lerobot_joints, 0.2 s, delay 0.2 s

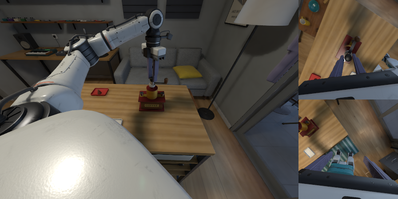R joints 153 10 -116 76 -29 99 -124, 370 -40 435, 0 0 -100, 0 -100 0, 128. L joints 100 62 -81 84 93 -108 15, 481 415 223, 0 0 -100, -13 -99 0, 35. Torso joints 392. Base. Head 47 42. Camera 127 61 508, 51 54 -67, 73 -68 0
{"right_j1.pos": 153.0, "right_j2.pos": 10.0, "right_j3.pos": -115.7, "right_j4.pos": 75.5, "right_j5.pos": -28.8, "right_j6.pos": 99.5, "right_j7.pos": -124.1, "right_grip.pos": 100, "left_j1.pos": 100.2, "left_j2.pos": 62.1, "left_j3.pos": -81.4, "left_j4.pos": 83.8, "left_j5.pos": 92.9, "left_j6.pos": -107.9, "left_j7.pos": 14.9, "left_grip.pos": 27, "t1.pos": 391.6, "forward.pos": 0.0, "left.pos": 0.0, "turn_left.pos": 0.0, "pan.pos": 47.0, "tilt.pos": 42.0}

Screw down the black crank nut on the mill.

{"right_j1.pos": 153.0, "right_j2.pos": 9.9, "right_j3.pos": -115.6, "right_j4.pos": 75.5, "right_j5.pos": -28.8, "right_j6.pos": 99.5, "right_j7.pos": -124.2, "right_grip.pos": 100, "left_j1.pos": 100.8, "left_j2.pos": 62.1, "left_j3.pos": -82.2, "left_j4.pos": 83.7, "left_j5.pos": 93.1, "left_j6.pos": -107.7, "left_j7.pos": 70.0, "left_grip.pos": 27, "t1.pos": 391.4, "forward.pos": 0.0, "left.pos": 0.1, "turn_left.pos": 0.0, "pan.pos": 47.0, "tilt.pos": 42.0}
